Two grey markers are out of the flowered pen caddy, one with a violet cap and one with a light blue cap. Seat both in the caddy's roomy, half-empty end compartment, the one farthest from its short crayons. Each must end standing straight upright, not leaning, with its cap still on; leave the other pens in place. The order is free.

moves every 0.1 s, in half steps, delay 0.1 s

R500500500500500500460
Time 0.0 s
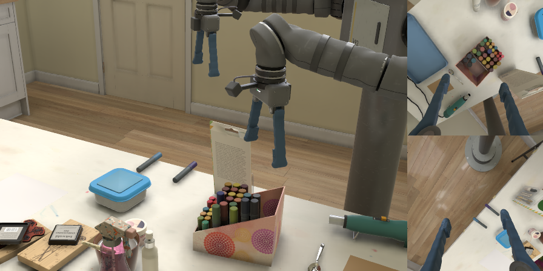C525 R503613624500600500536500407124e530570699 L536624503500600500464500593124e614574477

R498512494498498502460 L503498488
R497532484498494502460 L508496465
R495566474492484508500 L518494435
R492598466483468519460e518624505 L527490404
R490626465475454527460e539670520 L533488380
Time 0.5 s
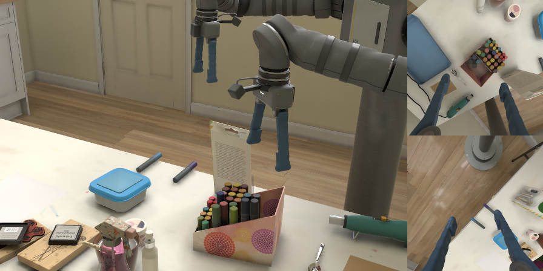C525 R502619621498600497541499409085e530574698 L538623497500600500464500593124e616574476

R490642465470444534460 L536486364
R488648463468440538460 L538486356
R488650463466440538468 L540484354
R486648465468442538500 L540486358
R486644465470444536500 L538486362
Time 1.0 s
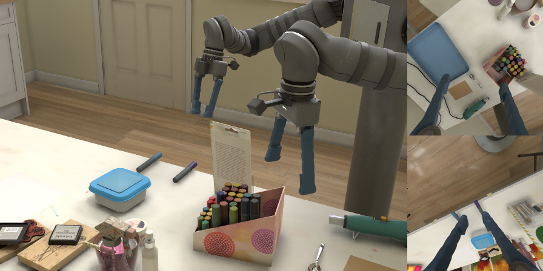C525 R500649613482594472574494433036e542611703 L546620468500600501464499593124e626573472

R486628469476456529500 L535488378
R486606473485474521500 L529490400
R489570481491488513500 L518494433
R495538488 L510496463
L503498486
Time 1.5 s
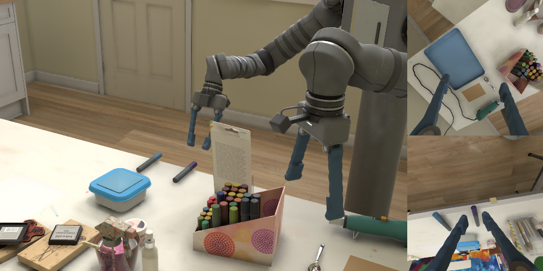C525 R498672607477586455589500454036e558629705 L552618446500600501464499593124e629572472

hold
hold
hold
R491528486
R482554471
R480570463
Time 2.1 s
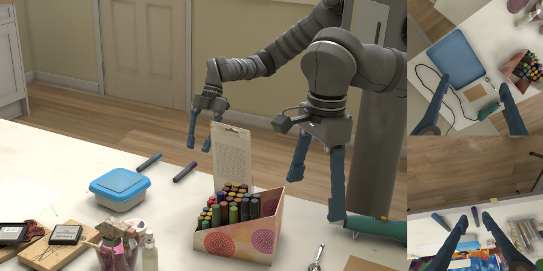C525 R497673606476585454589500454036e559631705 L552618446500600500464500593124e629572472

R480564465
R489542479
R493522488
hold
hold
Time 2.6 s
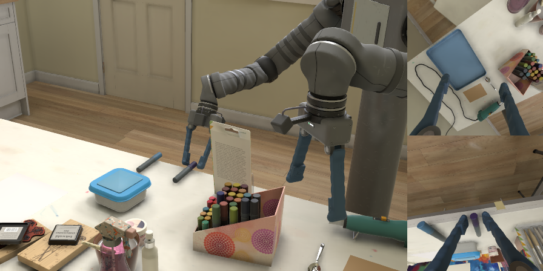C525 R494685600476586454589500454036e559634697 L552618446500600500464500593124e629572472

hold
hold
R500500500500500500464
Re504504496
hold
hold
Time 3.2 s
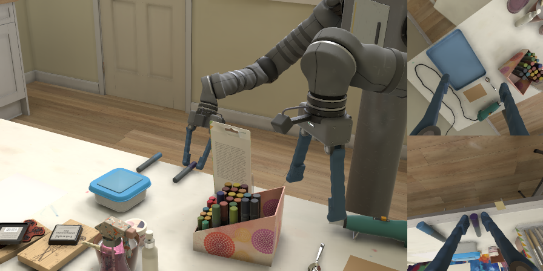C525 R494685600476586454589500454021e559634697 L552618446500600500464500593124e629572472

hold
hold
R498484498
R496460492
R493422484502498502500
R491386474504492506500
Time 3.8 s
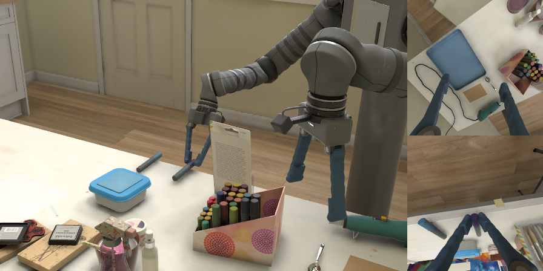C525 R494681599476585454589500454018e559634697 L552618446500600500464500593124e629572472

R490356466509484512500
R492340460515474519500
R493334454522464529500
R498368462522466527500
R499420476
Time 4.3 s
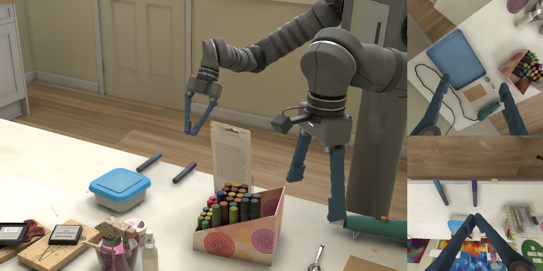C525 R492651592472586457594516469000e547623692 L552618446500600500464500593124e629572472

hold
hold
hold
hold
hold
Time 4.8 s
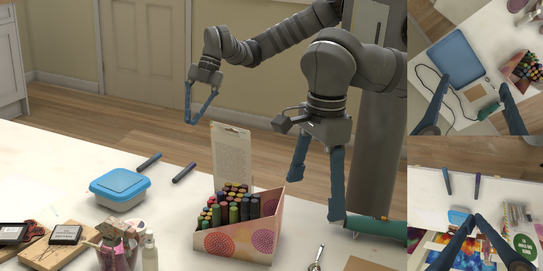C525 R492644590470586460595521476000e543617688 L552618446500600500464500593124e629572472

hold
R505514518498502498536
R512532535492506496500
R519560559483514491500
R524584573475522485500
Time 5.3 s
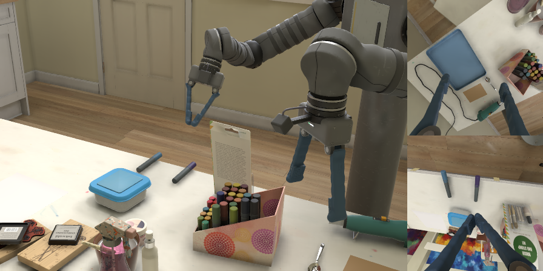C525 R493647593471586458594519473001e544618691 L552618445500600500464500593124e629572472

R524606575469526482500
R522614569467526482500
R513608547475520487500
R505588526484512493500
R500556508
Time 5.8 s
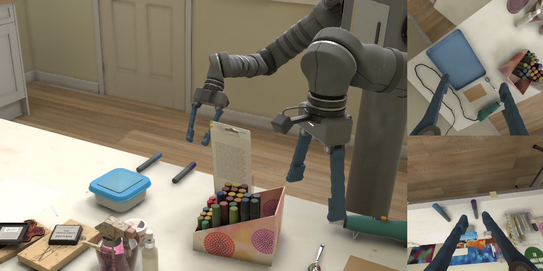C525 R497668606472580446590502456036e560630709 L552618446500600500464500593124e629572472

hold
R500510500
hold
hold
hold
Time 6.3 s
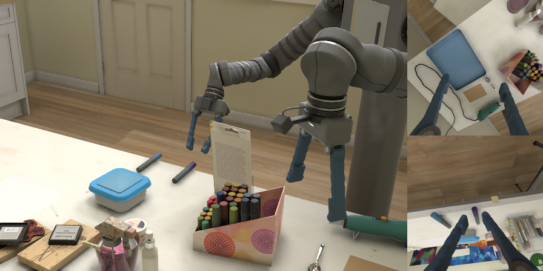C525 R497674607472579445589500455036e564633710 L552618446500600500464500593124e629572472

R491524480e501514474
R482548465e501522452
R477562453
R480558459
R486538473
hold
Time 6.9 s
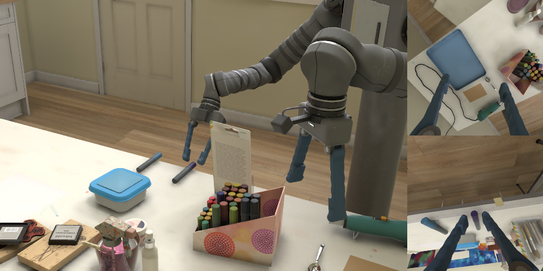C525 R494682601472579445589500455036e564636702 L552618446500600500464500593124e629572472

hold
hold
hold
R500500500500500500464
hold
hold
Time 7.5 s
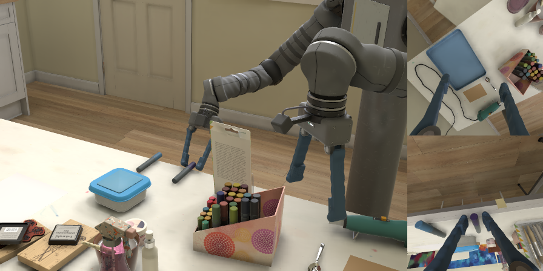C525 R493685599472579445589500455036e564637700 L552618446500600500464500593124e629572472

hold
hold
hold
R498486496
R496460492
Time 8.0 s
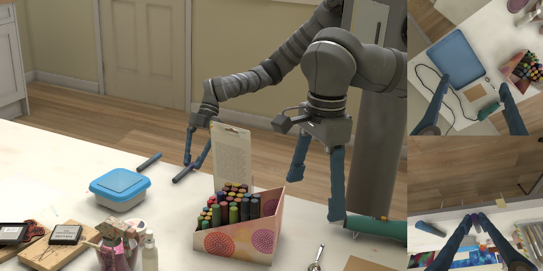C525 R493685599472579445589500455016e564637700 L552618446500600500464500593124e629572472

R493422482502498502500
R491384474504492506500
R490356465509484514500
R492340458513472521500
R495334454518462531500
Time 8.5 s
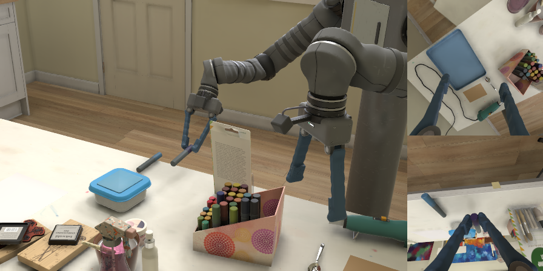C525 R491664594471579446591506460016e557632698 L552618446500600500464500593124e629572472

R497332450522452539500e426422458
R501334448527446545500e429416450
R503334444527444547500
R509336439527444549500
R510336435527444549500
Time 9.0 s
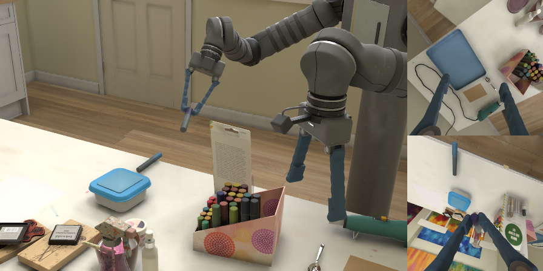C525 R491629584466579448593538497016e542615689 L552618446500600500464500593124e629572472

R516340431527444549500
R518340427529444548500e456392420
R522344423529444548500e467392414
R528346418527442549500e475392409
R531352412527444549500e485392409
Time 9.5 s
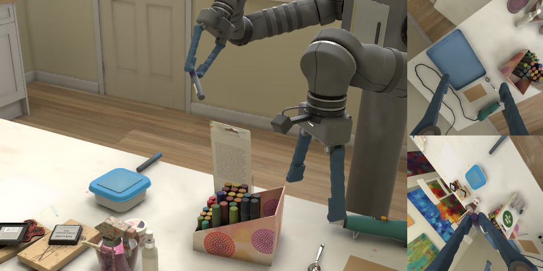C525 R495596569460576449566563541016e531593674 L552618446500600500464500593124e629572472

R537356408527444549500e497394404
R542362399527444549500
R550370391525442549500
R558384383525442551500
R565400374525444551500
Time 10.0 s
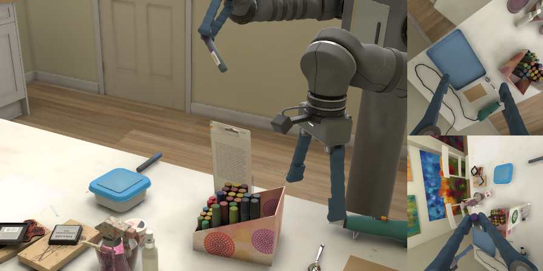C525 R503567548457572446519566573016e530570654 L552618446500600500464500593124e629572472

R573430366525444551500
R582466359525444549500
R583516363525442551500
R579566377525442551500
R568608398525442551500
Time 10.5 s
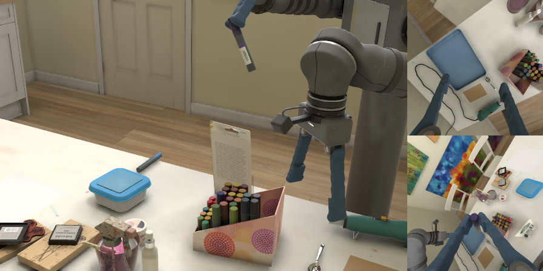C525 R519558520455567441465547581016e541558631 L552618445500600500464500593124e629572472

R558638421525444549500
R547656439525446545500
R538666456522452539500
R530670468518462531500e504598508
R525670479511472521500e507598512
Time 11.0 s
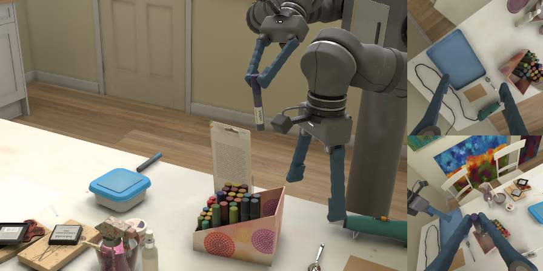C525 R530587505456564436426515565016e544572624 L552618446500600500464500593124e629572472

R519656487507482514500e509590512
R514630493
R510592495
R506550498
hold
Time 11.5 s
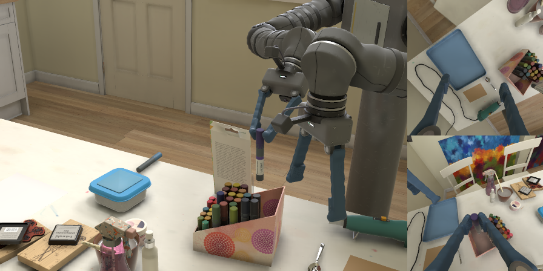C525 R533615503458562434418506558016e546589626 L552618446500600500464500593124e629572472

R500506500
hold
hold
hold
R500522500
R500548498
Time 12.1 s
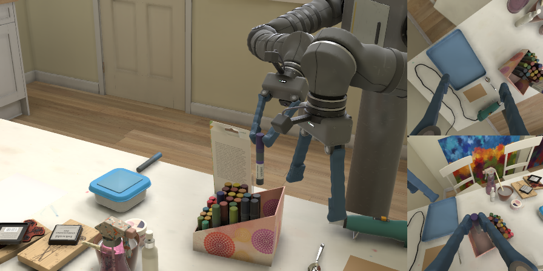C525 R533616503458563434418506558016e546590626 L552618446500600500464500593124e629572472

R500580498
R502598498
R506612498
R508614498
R508606500
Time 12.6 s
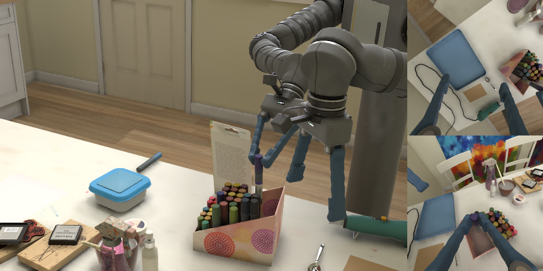C525 R533632502458563435419506558016e548598627 L552618446500600500464500593124e629572472

R506594500
R504574500
R504552500
R502528500
hold
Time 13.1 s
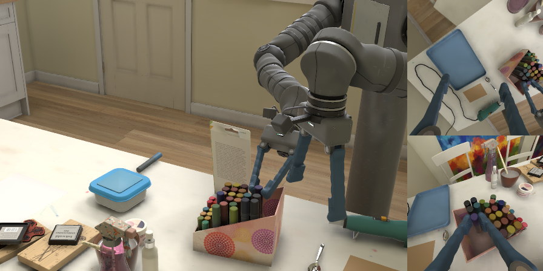C525 R534650502458563434419506558016e552606628 L552618446500600500464500593124e629572472

hold
hold
R500500500500500500500
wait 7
R500500500500500500520
hold
hold
hold
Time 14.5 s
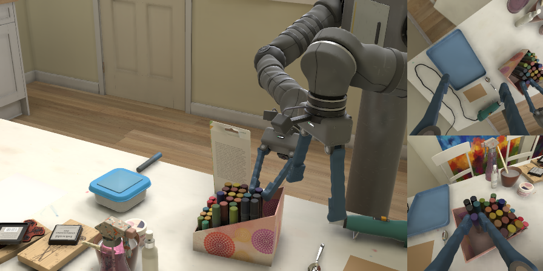C525 R535651502458562434418506558020e553607628 L552618446500600500464500593124e629572472

hold
hold
R500494502
R504476508502500498500
R509448516
R516408527500502496500
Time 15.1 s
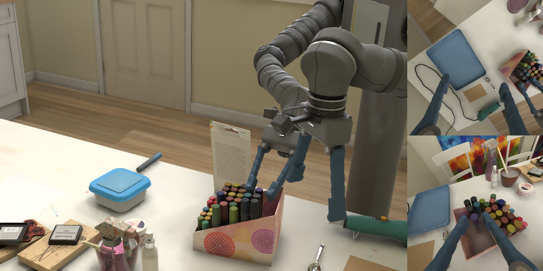C525 R535649502458563434418506558037e552606628 L552618446500600500464500593124e629572472

R518374539496506492500
R517352553491514486500
R514346565489524479500
R508348580484534469500
R501352592480542461500
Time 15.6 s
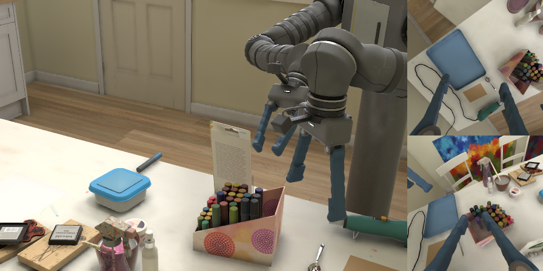C525 R538622512458563435425516564037e545600633 L552618446500600500464500593124e629572472

R494362607475546455500
R486372617473550453500e471482548
R477386629473552451500e467482560
R470400640473552451500e464478574
R460420650473552449500e459476594
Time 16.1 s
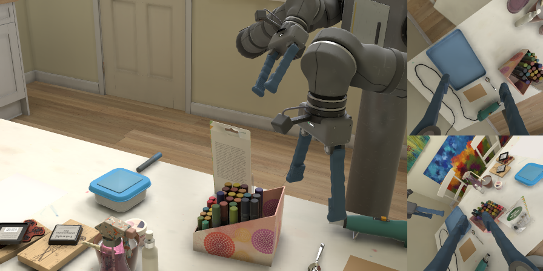C525 R537595536457565437460549577037e539595643 L552618445500600500464500593124e629572472

R455436657473552449500e460474614
R447456661473552449500e465480632
R443474663473552451500e476490646
R437494664473552449500e489504655
R433512662473552449500e505520660
